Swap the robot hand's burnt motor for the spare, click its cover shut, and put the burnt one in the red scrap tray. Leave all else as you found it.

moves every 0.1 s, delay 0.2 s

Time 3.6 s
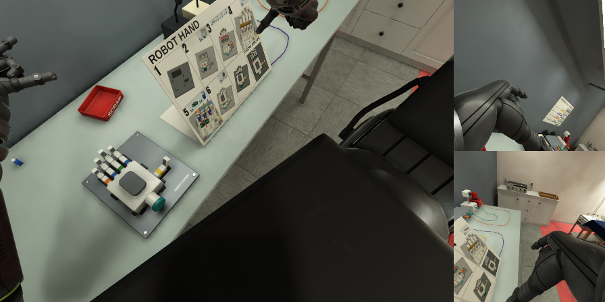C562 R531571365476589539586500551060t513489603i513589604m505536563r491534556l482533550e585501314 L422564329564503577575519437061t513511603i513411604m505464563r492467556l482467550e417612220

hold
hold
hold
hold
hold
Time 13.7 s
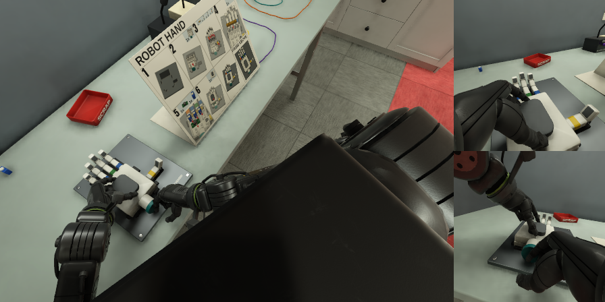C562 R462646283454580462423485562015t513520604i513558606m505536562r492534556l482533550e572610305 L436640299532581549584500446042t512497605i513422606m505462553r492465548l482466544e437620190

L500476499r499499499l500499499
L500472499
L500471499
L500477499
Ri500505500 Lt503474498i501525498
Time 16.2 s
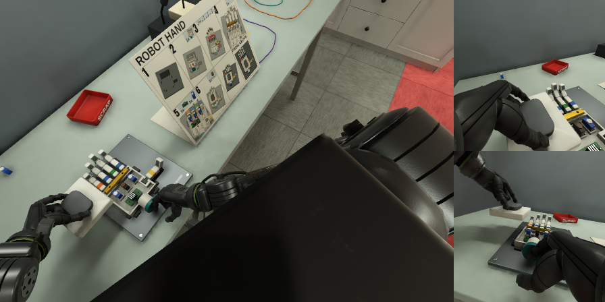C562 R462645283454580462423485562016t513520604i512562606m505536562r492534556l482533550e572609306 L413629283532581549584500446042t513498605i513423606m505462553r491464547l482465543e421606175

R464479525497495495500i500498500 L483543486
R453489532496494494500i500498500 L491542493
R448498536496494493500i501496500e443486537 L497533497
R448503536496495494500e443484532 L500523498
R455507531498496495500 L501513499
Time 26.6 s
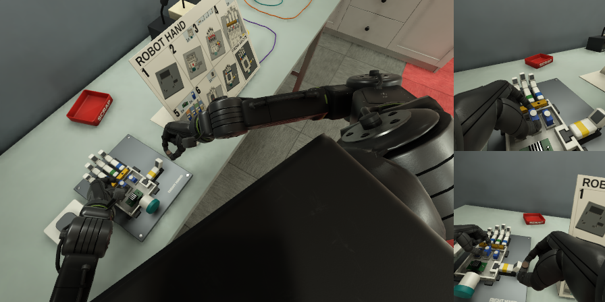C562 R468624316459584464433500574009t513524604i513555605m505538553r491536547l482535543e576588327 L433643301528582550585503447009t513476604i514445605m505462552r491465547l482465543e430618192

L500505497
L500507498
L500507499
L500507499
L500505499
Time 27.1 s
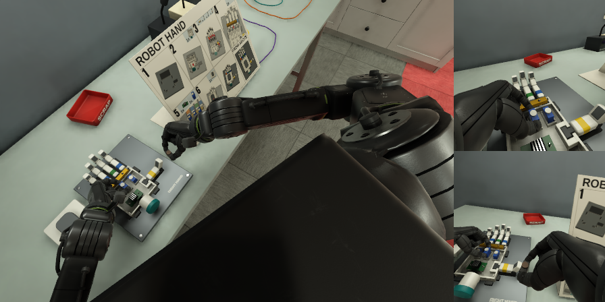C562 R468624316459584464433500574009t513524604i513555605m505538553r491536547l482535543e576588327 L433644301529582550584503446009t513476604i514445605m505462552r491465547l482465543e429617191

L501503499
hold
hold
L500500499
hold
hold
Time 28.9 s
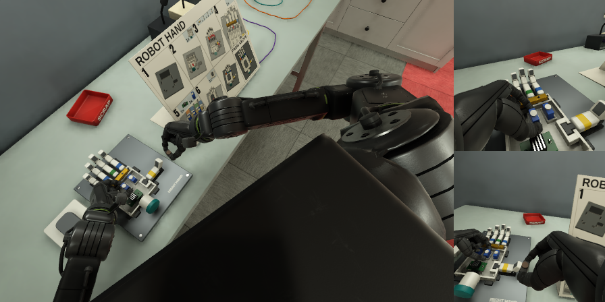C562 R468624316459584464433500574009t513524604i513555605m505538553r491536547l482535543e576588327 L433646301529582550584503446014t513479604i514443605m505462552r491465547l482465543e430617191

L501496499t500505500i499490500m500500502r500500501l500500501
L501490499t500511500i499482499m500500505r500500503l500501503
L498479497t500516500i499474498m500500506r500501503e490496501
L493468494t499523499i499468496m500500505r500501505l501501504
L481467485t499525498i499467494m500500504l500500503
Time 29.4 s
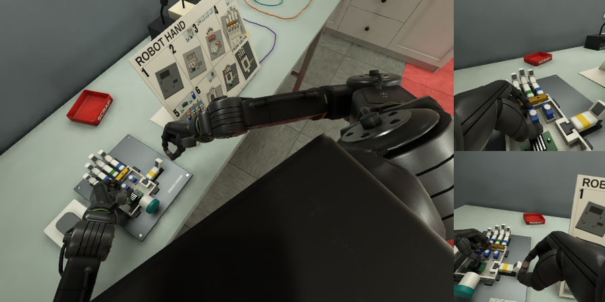C562 R468624316459584464433500574009t513524604i513555605m505538553r491536547l482535543e576588327 L433645300529582550584503446019t513482604i514438605m505463554r491465548l482466544e430617190

L468475473499500499500t500512499i500494500m500501504r500500504
L456486462t500503500i500507503r500500502l500500501
L449494456500500498500t500498501i500511504r500500502l501500501e462455453
L446499453500500498500t500498501i500507502
L445501453i500503501
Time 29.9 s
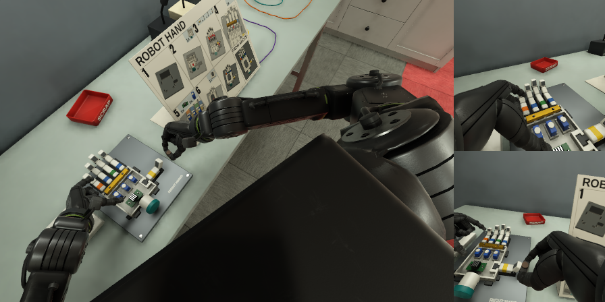C562 R468624316459584464433500574009t513524604i513555605m505538553r491536547l482535543e576588327 L423636292530582549584502446056t513507604i513412604m505464562r491466554l481466548e418608180

L453507459l500501501
L465516470500501499500
L479520481
L489515490
hold
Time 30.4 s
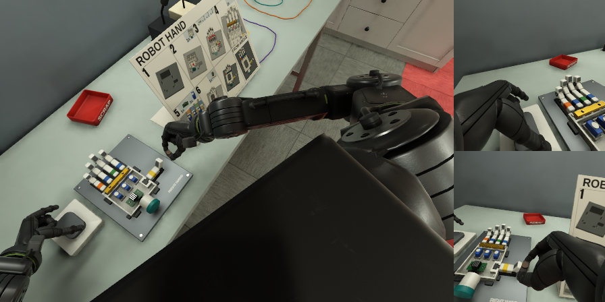C562 R468624316459584464433500574009t513524604i513555605m505538553r491536547l482535543e577588327 L406638278532581549584500446052t513505605i513417605m505464562r491466555l482467550e410592168

hold
hold
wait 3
L501500500
hold
hold
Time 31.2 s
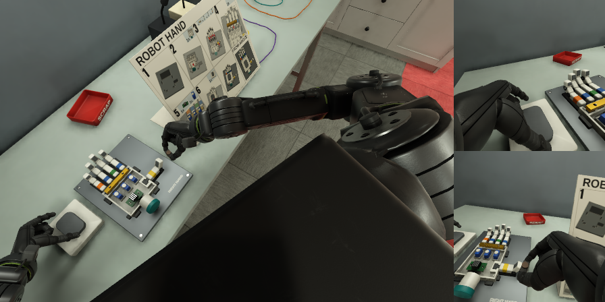C562 R468624316459584464433500574009t513524604i513555605m505538553r491536547l482535543e577588327 L403642275532581549584500445052t513505605i513417605m505464562r491466555l482467550e410591167

hold
L501506500
L502512500500499500500
L502515500
L502514500
L501510499
hold
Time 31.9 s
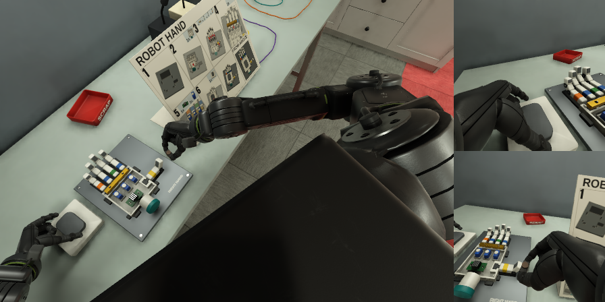C562 R468624316459584464433500574009t513524604i513555605m505538553r491536547l482535543e577588327 L403644275532581549584500446052t513505605i513417605m505464562r491466555l482467550e411593167

L501502499
hold
hold
Lt500495500i500505500
hold
Li500505500
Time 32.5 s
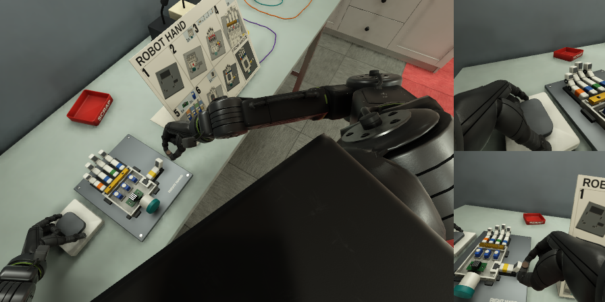C562 R468624316459584464433500574009t513524604i513555605m505538553r491536547l482535543e576588327 L403647275532581549584500446052t513505605i513417605m505464562r491466555l482467550e413595168

Lt500496500i500504500
Lt500497500
Lt500490501i500510501m500500498r500500498l501500499
Lt501483501i501517501m500500497l501500498
Lt501481500i501519500r500500497
L501492500m500500497l501500498
L500480500m500500497r500500498l501500498
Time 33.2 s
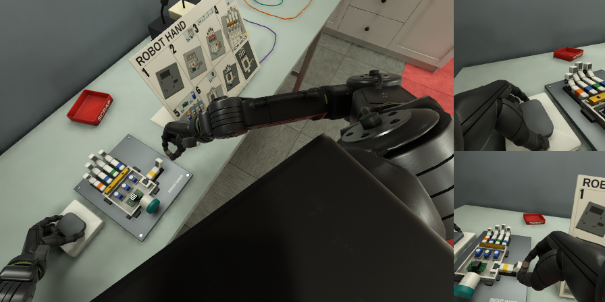C562 R468624316459584464433500574009t513524604i513555605m505538553r491536547l482535543e576588327 L403647275532581549584500446043t513499605i513423606m505464561r491466554l482467549e413595168

L503465502r500500498
L507452505m500500497r500500498l500500498e483481500
L518453513e487494508
L531466524m500500498r500500498l500500498
L542481534
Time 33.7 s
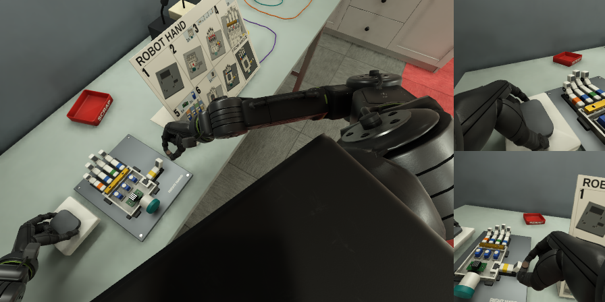C562 R468624316459584464433500574009t513524604i513555605m505538553r491536547l482535543e577588327 L404639276532581549584500446042t513499605i513424606m505464556r492466551l483467546e410591167

L549492540m500499498r500499498l500499499
L552496542
L553498543500501500500
L549501539e529538548
L542506532r500499499l500499499e526528539
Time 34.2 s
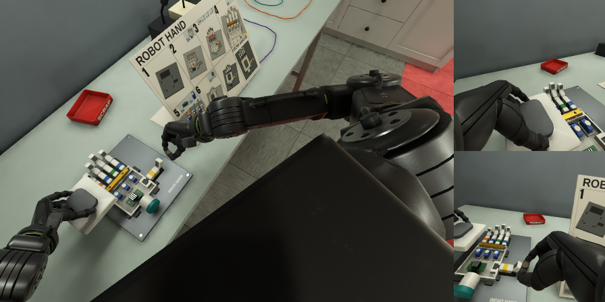C562 R468624316459584464433500574009t513524604i513555605m505538553r491536547l482535543e576588327 L418631288532581549584500446043t513499605i513424606m505463553r492466549l482467544e414604179

L531513521e521518524
L521519510
L512520502
hold
hold
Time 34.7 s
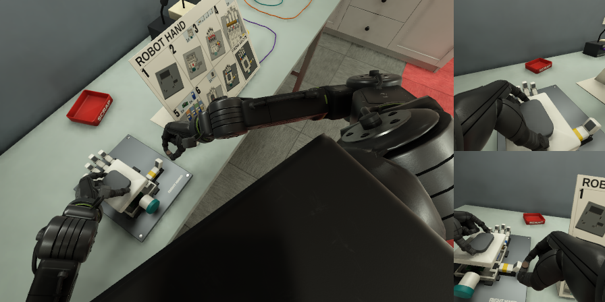C562 R468624316459584464433500574009t513524604i513555605m505538553r491536547l482535543e576588327 L434634300532581549584500446043t513499605i513424606m505463553r492465548l482465543e424615192

hold
hold
hold
hold
L502500497
L504501496501500500500
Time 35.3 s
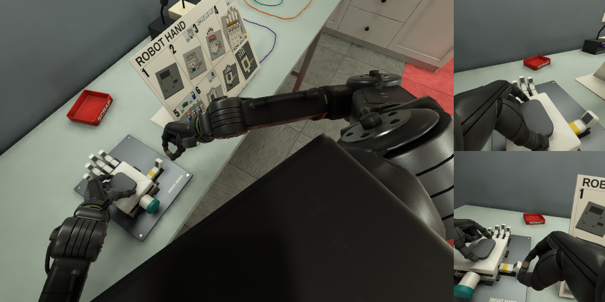C562 R468624316459584464433500574009t513524604i513555605m505538553r491536547l482535543e576588327 L435638300532581549584500446043t513499605i513424606m505463553r492465548l482465543e426616192

L504503496
L502505497
L501506498
L500507499
L500507499
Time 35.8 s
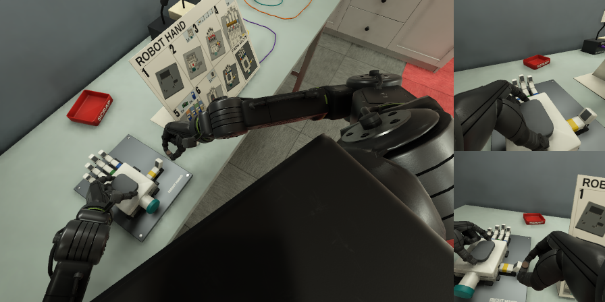C562 R468624316459584464433500574009t513524604i513555605m505538553r491536547l482535543e576588327 L436639299532581549584500446043t513499605i513424606m505463553r492465548l482465543e427616190

L500507499
L501507499
L501507499
L501507499
L500499499500500500500t498483500r500499499
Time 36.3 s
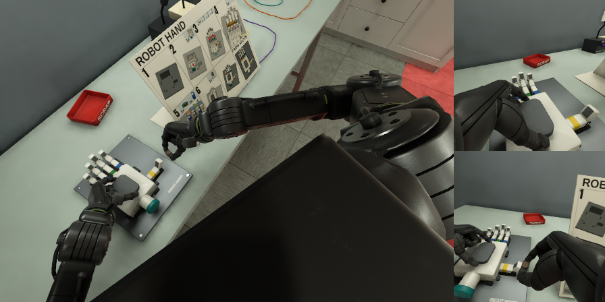C562 R468624316459584464433500574009t513524604i513555605m505538553r491536547l482535543e576588327 L436641299532581550584500446043t514498605i513423606m505463553r492465548l482465543e427616190

hold
hold
hold
hold
hold
L501499499
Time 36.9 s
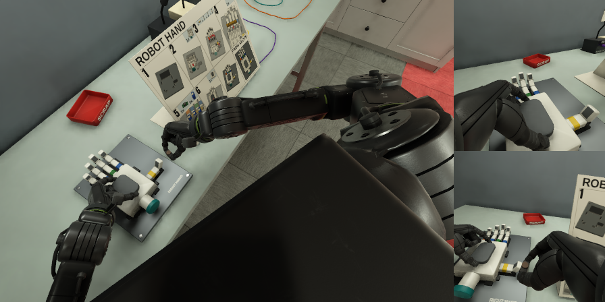C562 R468624316459584464433500574009t513524604i513555605m505538553r491536547l482535543e576588327 L436641299532581550584500445043t513498605i513423606m505463553r492464547l482465543e427616190

L501498499
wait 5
L500498498
hold
hold
hold
L500499498t500491500i501510500
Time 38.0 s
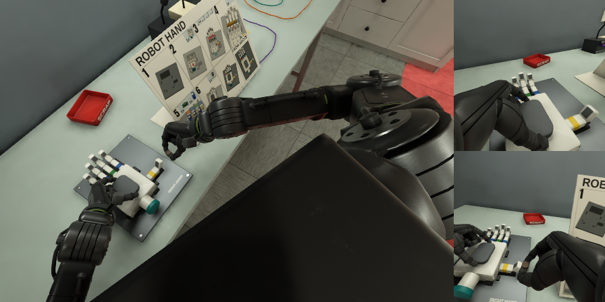C562 R468624316459584464433500574009t513524604i513555605m505538553r491536547l482535543e576588327 L436640299532581550584500446043t512499605i512423606m505463553r492464547l482465543e428616190

Lt501500500i500500501
Lt500501500i500499500
Lt500502500i500499500
Lt500502500i500499500
L500500499t500503500i500498500
Lt500505500i500494499m500501503r500501503l500500502
Lt500505500m500500505l500501503
Lm500500505r500502506l500501505
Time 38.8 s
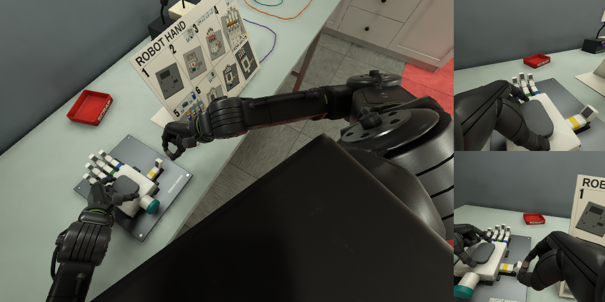C562 R468624316459584464433500574009t513524604i513555605m505538553r491536547l482535543e576588327 L436640299532581550584500446049t512503605i512420606m505463553r492464547l482465543e427616190

Lm500500505r500500503
Lm500500504r500500503
Lm500500503r500500502l500500501
Lm500500502l500500501
hold
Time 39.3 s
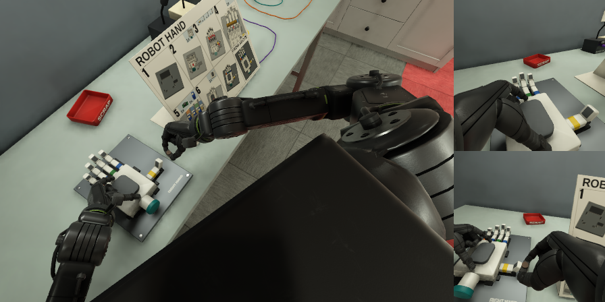C562 R468624316459584464433500574009t513524604i513555605m505538553r491536547l482535543e576588327 L436640299532581550584500446055t512507604i512415605m505463560r492465553l482466548e427616190

Lr500501502l501501502
Ll501501501
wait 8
L500492499t500504499i500496499
L499478499
L491464496i501497499
L478456491
L465453485
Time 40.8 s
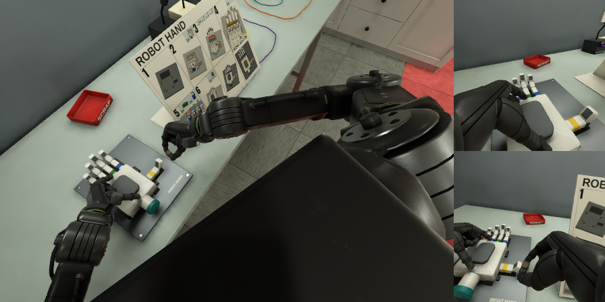C562 R468624316459584464433500574009t513524604i513555605m505538553r491536547l482535543e576588327 L436638299532581550584500446059t512509604i512412604m505463562r492467556l482467550e427616190

L456454481e457470487
L456458481e458467485
L461465483e465468485
L472475488
Rt502511497i501488496 L484485493
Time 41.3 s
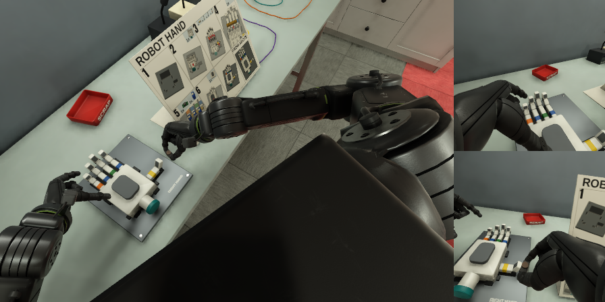C562 R468624316459584464433500574009t513524604i513555605m505538553r491536547l482535543e576588327 L423621294532581550584500446061t512511603i513411603m505463562r492467556l482467550e415608187

hold
hold
L500498499
hold
L501499499
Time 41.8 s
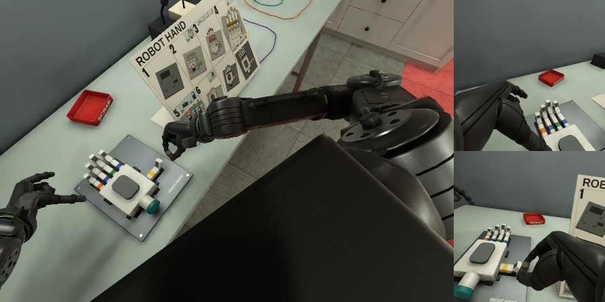C562 R468624316459584464433500574009t514524604i513554605m505538553r491536547l482535543e577588327 L416615291532581550584500445061t512511603i513411603m505463562r492467556l482467550e409602184

hold
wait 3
Rt500511497
hold
hold
hold
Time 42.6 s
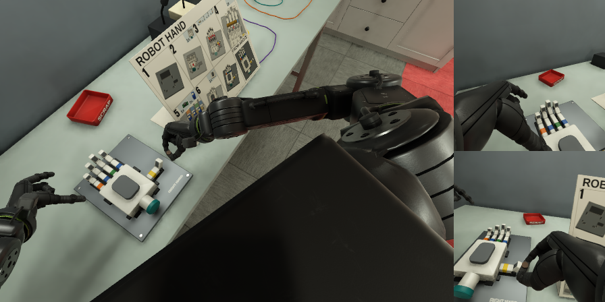C562 R468624316459584464433500574009t514524604i513554605m505538553r491536547l482535543e576588327 L416615291532581550584500446061t512511603i513411603m505463562r492467556l482467550e409602184

hold
hold
hold
hold
Rt499511497
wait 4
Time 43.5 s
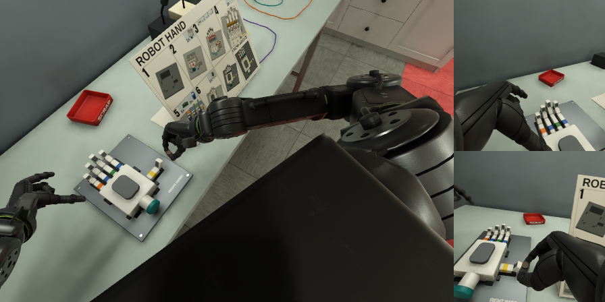C562 R468624316459584464433500574009t513524604i513554605m505538553r491536547l482535543e576588327 L416615291532581550584500446061t512511603i513411603m505463562r492467556l482467550e409602184

hold
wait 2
B500500502
B500501510
B500503522
B500505535
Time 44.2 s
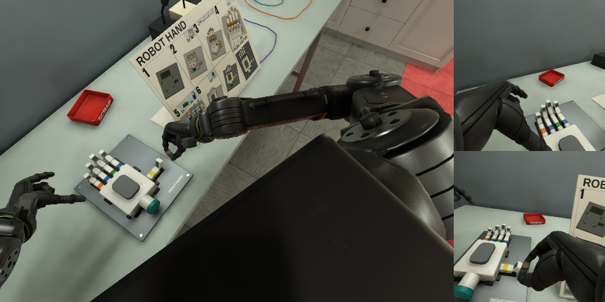C562 R468624316459584464433500574009t512524604i513554605m505538553r491536547l482535543e577588327 L416615291532581550584500446061t512511603i513411603m505463562r492467556l482467550e409602184

L499500498500500500500 B499506547
B499507558
B499508566
B499509572
B499509576
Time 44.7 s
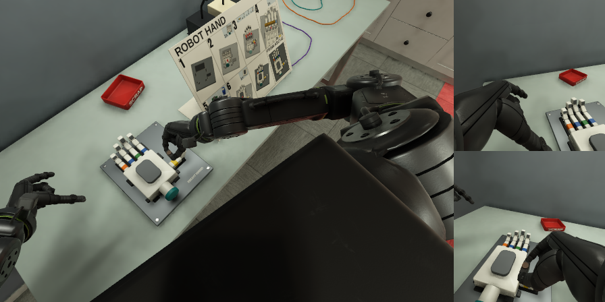C562 R468624316459584464433500574009t512524604i513554605m505538553r491536547l482535543e579588325 L416615291532581550584500446061t512511603i513411603m505463562r492467556l482467550e408602187

B499509578
B499509576
B499509572
B499508566
B499507558
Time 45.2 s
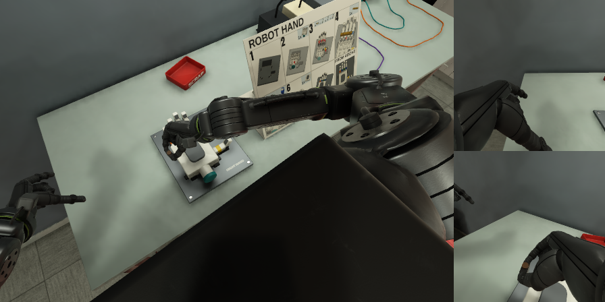C562 R468624316459584464433500574009t512524604i513554605m505538553r491536547l482535543e577588327 L416615291532581550584500446061t512511603i513411603m505463562r492467556l482467550e409602184

B499506547
B500504535
B500503523
hold
hold
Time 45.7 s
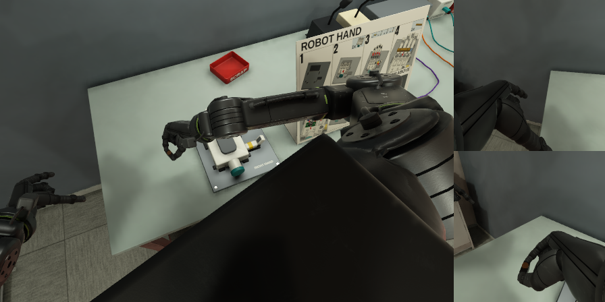C562 R468624316459584464433500574009t512524604i513554605m505538553r491536547l482535543e578588327 L416615291532581550584500445061t512511603i513411603m505463562r492467556l482467550e409602185

hold
B500500501
R502500504501502500500
R506500514502506500500
R511501527503512500500
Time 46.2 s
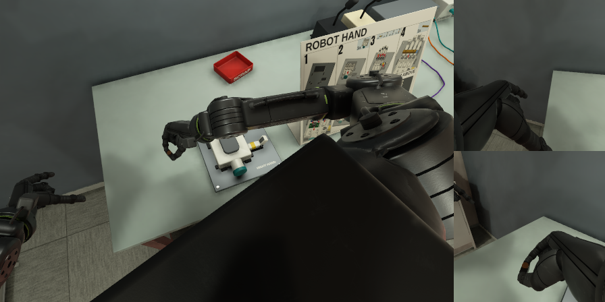C562 R468624316459584464433500575009t512524604i513554605m505538553r491536547l482535543e576588327 L416615291532581550584500446061t512511603i513411603m505463562r492467556l482467550e409602184

R517502540504518500500
R520502549506522500500
R522503554506524500500
R522503556507525500500
R522503557507526500500
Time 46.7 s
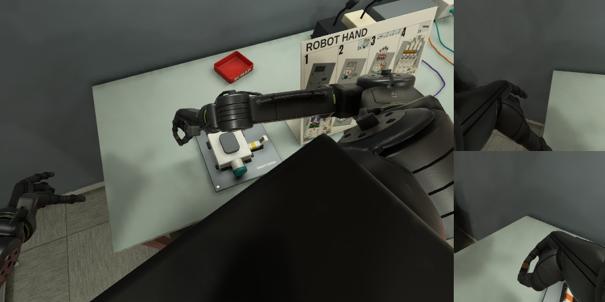C562 R473625329454585476448496586009t512524604i513554605m505538553r491536547l482535543e580586326 L416615291532581550584500446061t512511603i513411603m505463562r492467556l482467550e409602184

R522503557507526500500e504500497
R522503557507526500500e501501498
R522503557507526500500e498503499
R521502557508526501500e495507499
R521503556508526500500e492509500
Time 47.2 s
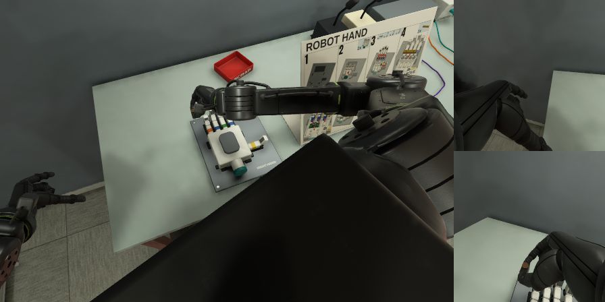C562 R481626352450586499480489597010t512523604i513554605m505538553r491536547l482535543e584585324 L416615291532581550584500446061t512511603i513411603m505463562r492467556l482467550e409602184

R521503557508526500500
R521503557507526500500t502512497
R521503557507526500500
R521502557507527500500
R521503556507527500500
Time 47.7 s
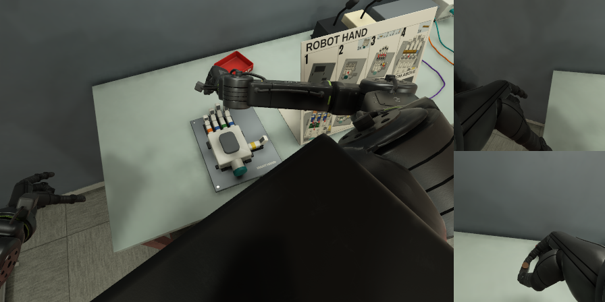C562 R490628378454585526516479596010t513523604i513554605m505538553r491536547l482535543e580589324 L416615291532581550584500446061t512511603i513411603m505463562r492467556l482467550e409602184

R520503556507526500500
R520503557507526500500e468512507
R520503557507526500500e464510509
R520503557507526500500e459508511
R519503556507526500500e455507511
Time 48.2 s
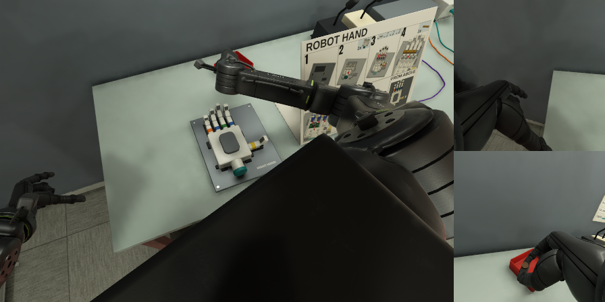C562 R498629399465582546545472585010t513523604i513554605m505538553r491536547l482535543e572593325 L416615291532581550584500446061t512511603i513411603m505463562r492467556l482467550e409602184

R519503556507526500500e450503512
R517502552507524500500
R514501542506520500500
R510501529504514500500
R506500516
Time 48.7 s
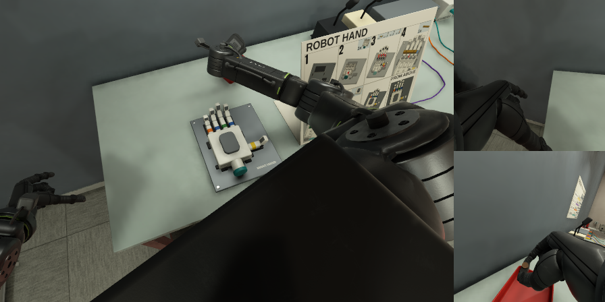C562 R506630421483577561570466563010t513523604i513554605m505538553r491536547l482535543e556595329 L416615291532581550584500446061t512511603i513411603m505463562r492467556l482467550e409602184

R503499507501504500500
hold
hold
hold
hold
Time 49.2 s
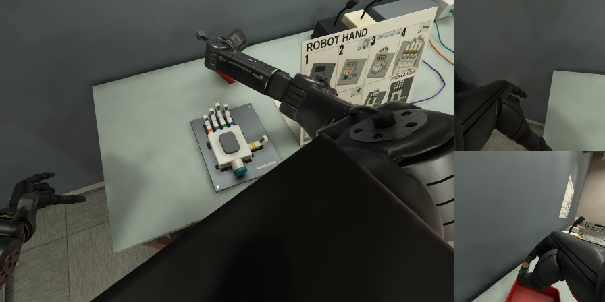C562 R508630427489576564576464555010t513523604i513554605m505538553r491536547l482535543e547594331 L416615291532581550584500446061t512511603i513411603m505463562r492467556l482467550e409602184

hold
hold
R500499499
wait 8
Rt500512497
hold
hold
hold
hold
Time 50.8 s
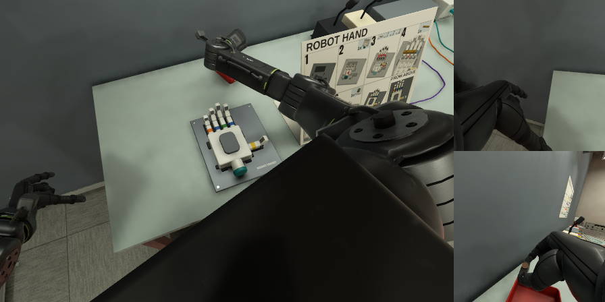C562 R508630427489576564576464555010t512523604i513554605m505538553r491536547l482535543e547594331 L416615291532581550584500446061t512511603i513411603m505463562r492467556l482467550e409602184

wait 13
R498513495501501499500
R497527491
R496540490
R497543492
R499537495
R500527496
